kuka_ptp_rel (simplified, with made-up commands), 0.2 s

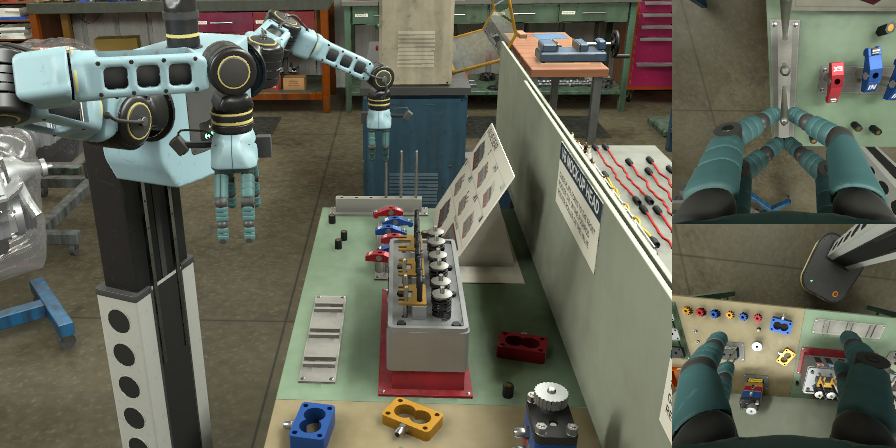R joints 1 112 17 132 -62 88 109, 330 -289 399, 0 0 -100, -44 90 0, 112, tips 19 -66 131, 19 66 131, -19 66 131, -19 -66 131. L joints 76 116 -106 79 -77 63 -110, 168 694 172, 0 0 -100, 34 -94 0, 4, tips 19 10 131, 19 -10 132, -19 -6 130, -19 7 131. Torso joints 841. Base. Camera 896 -1171 831, -39 83 -40, 91 41 -2

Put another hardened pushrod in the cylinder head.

R: PTP_REL {A1 0.05, A2 -0.05, A3 -0.04, A4 0.01, A5 -0.03, A6 0.03, A7 -0.01}
L: PTP_REL {A1 0.00, A2 0.03, A3 0.02, A4 0.05, A5 -0.02, A6 0.02, A7 0.03}
L: GRIP(0.0)
L: SET_thumb({thumb_x 0.0, thumb_y -3.5, thumb_z -1.4})
L: SET_index({index_x 0.0, index_y 5.6, index_z -3.0})
L: SET_middle({middle_x 0.0, middle_y 5.3, middle_z -2.2})
L: SET_ring({ring_x 0.0, ring_y -5.0, ring_z -2.6})
